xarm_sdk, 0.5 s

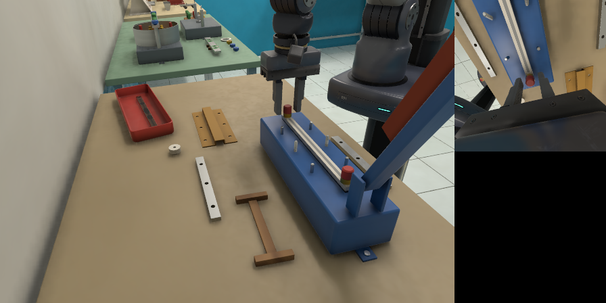R 477 -1 105, 0 0 -100, 87 -49 0, 34. Base. Camera 983 391 399, -54 -65 -54, -74 67 -5
arm.set_servo_cartesian([476.9, -0.6, 105.0, 180.0, -0.1, 60.9])
arm.set_gripper_position(262)
base.move(0.0, 0.0, 0.0)

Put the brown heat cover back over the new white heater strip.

arm.set_servo_cartesian([490.1, -54.4, 128.8, 180.0, -0.1, 60.9])
base.move(-0.1, 0.1, 0.0)
